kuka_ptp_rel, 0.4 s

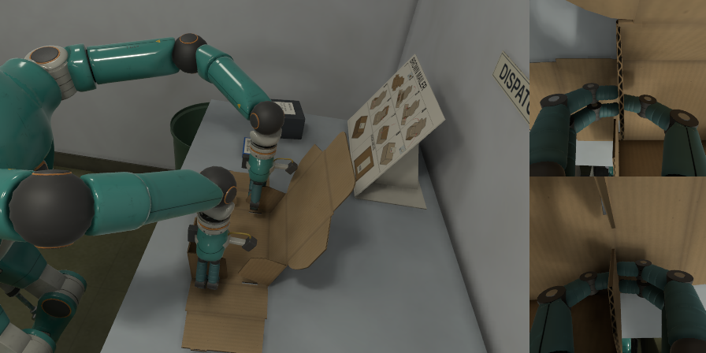R joints 138 53 -110 94 -68 66 -30, 546 -101 810, 1 1 -100, 1 -100 -1, 0, tips 0 -9 128, 12 5 131, -12 7 130. L joints 124 53 -89 77 -77 83 -39, 607 136 829, -1 0 -100, 2 -100 0, 0, tips 0 10 129, 12 -6 130, -12 -4 131. Torso joints 336. Base. Camera 636 -742 1537, -1 81 -58, 99 10 12

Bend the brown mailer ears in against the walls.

R: PTP_REL {A1 0.03, A2 0.01, A3 0.00, A4 0.06, A5 -0.01, A6 -0.01, A7 0.04}
R: SET_index({index_x 0.0, index_y -0.8, index_z -1.1})
R: SET_middle({middle_x 0.0, middle_y 0.9, middle_z 1.2})
L: PTP_REL {A1 -0.46, A2 -7.13, A3 0.78, A4 -16.96, A5 6.01, A6 9.69, A7 -9.57}
